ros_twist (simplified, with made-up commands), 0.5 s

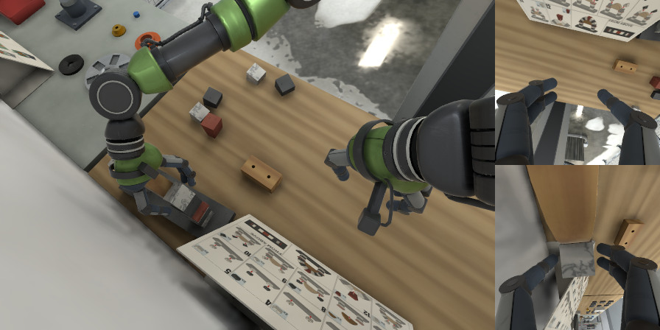R 722 -323 178, -7 34 -94, -98 -18 1, 57, tips 0 -38 145, 12 36 146, -12 37 147. L 530 -32 321, -12 -1 -99, 20 -98 -1, 60, tips 0 39 145, 12 -38 146, -12 -38 147. Base. Camera 722 -28 739, -23 -36 -91, -66 74 -13

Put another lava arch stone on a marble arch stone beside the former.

right_twist: {linear: {x: -0.044, y: -0.080, z: 0.086}, angular: {x: -0.41, y: -0.13, z: 0.47}}
right_gripper: {position: 0.058}
right_thumb: {thumb_x: 0.000, thumb_y: 0.000, thumb_z: 0.000}
right_index: {index_x: 0.000, index_y: 0.000, index_z: 0.000}
right_middle: {middle_x: 0.000, middle_y: 0.000, middle_z: 0.000}
left_twist: {linear: {x: 0.000, y: 0.000, z: 0.000}, angular: {x: 0.00, y: 0.00, z: 0.00}}
left_gripper: {position: 0.060}
left_thumb: {thumb_x: 0.000, thumb_y: 0.000, thumb_z: 0.000}
left_index: {index_x: 0.000, index_y: 0.000, index_z: 0.000}
left_middle: {middle_x: 0.000, middle_y: 0.000, middle_z: 0.000}
cmd_vel: {linear: {x: 0.000, y: 0.000}, angular: {z: 0.000}}
